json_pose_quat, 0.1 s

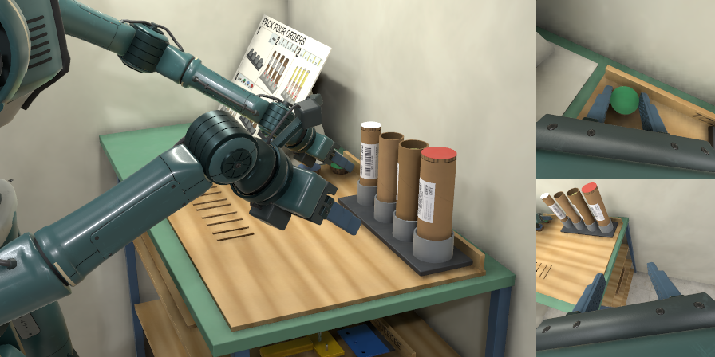R 477 -328 243, 64 42 -64, 56 -83 1, 67. L 679 359 29, 72 31 -62, 41 -91 1, 42. Base. Camera 265 -1173 656, 15 91 -38, 98 -17 -3
{"right": {"position": [0.477, -0.328, 0.243], "rotation": [0.119, -0.864, -0.266, -0.409], "gripper": 0.067}, "left": {"position": [0.679, 0.359, 0.029], "rotation": [0.085, -0.880, -0.189, -0.428], "gripper": 0.042}, "base": [0.000, 0.000, 0.000]}

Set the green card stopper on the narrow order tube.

{"left": {"position": [0.676, 0.353, 0.054], "rotation": [0.079, -0.882, -0.178, -0.429], "gripper": 0.037}}
